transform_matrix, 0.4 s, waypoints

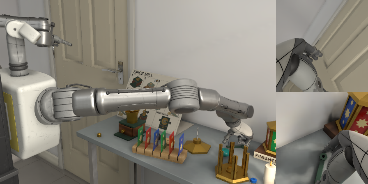R 749 -579 26, 24 35 -91, 55 -82 -17, 62, tips 10 -3 134, 16 103 137, 7 47 80, -11 44 71. L 576 419 406, 94 -4 -33, -5 -100 -2, 104, tips 9 10 133, 25 -112 135, 7 -113 135, -11 -113 131. Base. Camera -516 -1054 690, 73 61 -31, 64 -77 0
right matrix: 0.802 0.547 0.239 0.749 0.454 -0.819 0.351 -0.579 0.388 -0.174 -0.905 0.026; gripper: 0.062; thumb: 0.010 -0.003 0.134; index: 0.016 0.103 0.137; middle: 0.007 0.047 0.080; ring: -0.011 0.044 0.071
left matrix: 0.326 -0.050 0.944 0.576 -0.033 -0.999 -0.042 0.419 0.945 -0.017 -0.327 0.406; gripper: 0.104; thumb: 0.009 0.010 0.133; index: 0.025 -0.112 0.135; middle: 0.007 -0.113 0.135; ring: -0.011 -0.113 0.131
base: 0.000 0.000 0.000

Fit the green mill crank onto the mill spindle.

right matrix: 0.802 0.547 0.241 0.749 0.454 -0.819 0.351 -0.578 0.389 -0.172 -0.905 0.022; gripper: 0.051; thumb: 0.009 0.006 0.136; index: 0.016 0.097 0.138; middle: 0.007 0.047 0.075; ring: -0.011 0.044 0.066
left matrix: 0.325 -0.050 0.945 0.576 -0.032 -0.999 -0.042 0.419 0.945 -0.017 -0.326 0.406
